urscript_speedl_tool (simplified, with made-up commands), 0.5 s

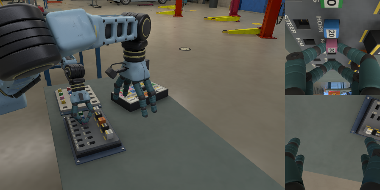R -19 325 589, 0 100 0, -68 0 73, 112, tips 19 -66 131, 19 66 131, -19 66 131, -19 -66 131. L -245 558 832, 21 89 -41, 90 -1 43, 12, tips 19 13 129, 19 -15 130, -19 -5 127, -19 4 127. Base. Camera 599, 1 46 89, 100 -2 0

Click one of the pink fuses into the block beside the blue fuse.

right: speedl(in_tool([0.000, 0.000, 0.000, 0.00, 0.00, 0.00]), a=5)
right: rq_move(0)
right: set_thumb([0.000, 0.000, 0.000])
right: set_index([0.000, 0.000, 0.000])
right: set_middle([0.000, 0.000, 0.000])
right: set_ring([0.000, 0.000, 0.000])
left: speedl(in_tool([-0.001, -0.004, -0.004, 0.00, 0.00, 0.00]), a=5)
left: rq_move(218)
left: set_thumb([0.000, 0.066, 0.037])
left: set_index([0.000, -0.097, 0.070])
left: set_middle([0.000, -0.076, 0.062])
left: set_ring([0.000, 0.077, 0.062])
set_base([0.000, 0.000, 0.000])
